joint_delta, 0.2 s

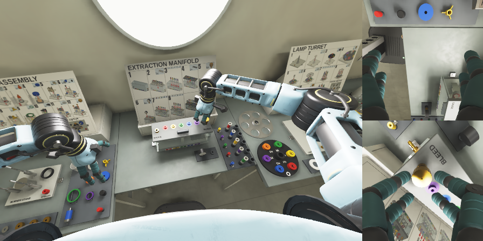R joints 75 34 -91 86 -102 80 88, 509 -147 174, 0 0 -100, -81 58 0, 32, tips 19 -24 131, 19 24 131, -19 22 131, -19 -22 131. L joints 105 84 -124 140 -103 76 62, 314 275 219, 0 -1 -100, 100 10 0, 112, tips 19 66 131, 19 -66 131, -19 -66 131, -19 66 131. Torso joints 829. Base. Head -5 55. Camera 126 -5 718, 57 -5 -82, -9 -100 0

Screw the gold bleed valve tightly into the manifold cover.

R511509479532504491136499t500501500i500500500m500501500r500498501 Lt500500500i500500501m500500501r500500500 B500500500 E499500
